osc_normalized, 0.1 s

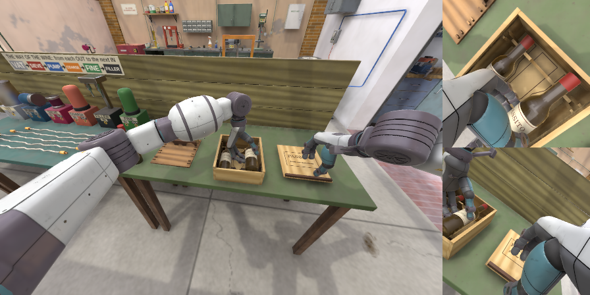R 647 -261 178, 10 1 -99, 99 10 10, 54, tips 21 21 153, 34 95 155, 9 96 154. L 759 -48 86, -19 -69 -70, -2 -71 70, 47, tips 22 -24 153, 34 -92 155, 9 -91 155. Base. Camera 235 12 553, 76 11 -64, 14 -99 0

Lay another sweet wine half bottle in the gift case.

[0.000, 0.000, 0.000, 0.000, 0.000, 0.000, 0.09, 0.000, 0.000, 0.000, 0.000, 0.000, 0.000, 0.000, 0.000, 0.000, -0.002, -0.014, -0.036, 0.000, 0.000, 0.000, 0.45, 0.000, 0.000, 0.000, 0.000, 0.000, 0.000, 0.000, 0.000, 0.000, 0.000, 0.000, 0.000]
